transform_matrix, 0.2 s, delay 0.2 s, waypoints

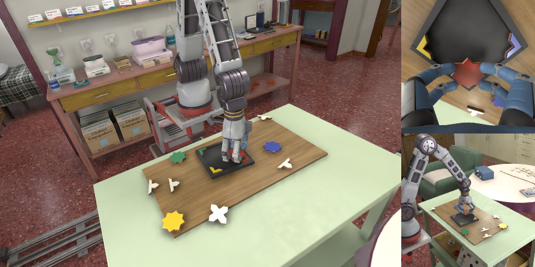R 738 -64 41, 1 0 -100, -63 78 0, 39, tips 18 -28 131, 18 27 130, -18 27 131, -18 -27 131. Base. Camera 1244 -395 557, -76 32 -57, 46 88 -12
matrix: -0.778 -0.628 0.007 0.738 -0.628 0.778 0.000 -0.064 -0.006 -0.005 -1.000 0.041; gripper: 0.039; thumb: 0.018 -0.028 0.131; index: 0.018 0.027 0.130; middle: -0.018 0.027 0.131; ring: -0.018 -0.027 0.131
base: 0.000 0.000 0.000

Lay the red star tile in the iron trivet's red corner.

matrix: -0.787 -0.617 0.004 0.737 -0.617 0.787 0.006 -0.063 -0.007 0.002 -1.000 0.030; gripper: 0.024; thumb: 0.018 -0.021 0.128; index: 0.018 0.016 0.126; middle: -0.018 0.016 0.127; ring: -0.018 -0.016 0.127
